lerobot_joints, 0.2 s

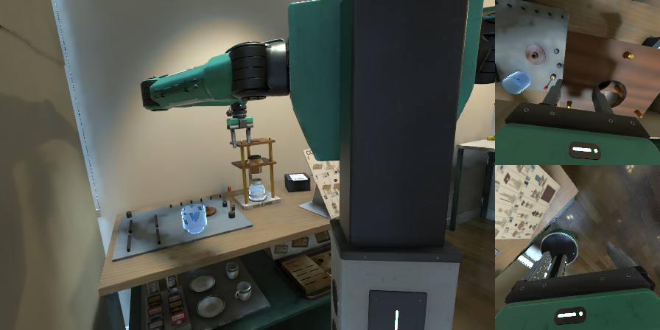R joints 124 69 -107 116 -73 98 -134, 479 -368 472, 0 0 -100, 0 -100 0, 110. L joints 85 64 -88 103 87 -87 69, 564 384 296, 0 0 -100, 51 -86 0, 57. Torso joints 741. Base. Camera -578 164 461, 96 17 -22, 16 -98 -7
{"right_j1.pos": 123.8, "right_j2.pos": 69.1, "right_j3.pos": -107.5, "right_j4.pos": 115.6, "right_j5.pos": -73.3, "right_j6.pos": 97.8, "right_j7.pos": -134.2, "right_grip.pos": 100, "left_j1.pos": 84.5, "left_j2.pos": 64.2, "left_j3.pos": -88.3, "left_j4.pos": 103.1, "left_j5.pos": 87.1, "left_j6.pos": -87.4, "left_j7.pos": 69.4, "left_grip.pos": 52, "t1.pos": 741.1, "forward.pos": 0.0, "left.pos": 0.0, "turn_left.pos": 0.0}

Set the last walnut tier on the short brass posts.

{"right_j1.pos": 123.8, "right_j2.pos": 69.1, "right_j3.pos": -107.5, "right_j4.pos": 115.5, "right_j5.pos": -73.3, "right_j6.pos": 97.8, "right_j7.pos": -134.2, "right_grip.pos": 100, "left_j1.pos": 84.4, "left_j2.pos": 64.2, "left_j3.pos": -88.3, "left_j4.pos": 103.0, "left_j5.pos": 87.0, "left_j6.pos": -87.2, "left_j7.pos": 69.4, "left_grip.pos": 63, "t1.pos": 740.9, "forward.pos": 0.0, "left.pos": 0.0, "turn_left.pos": 0.0}
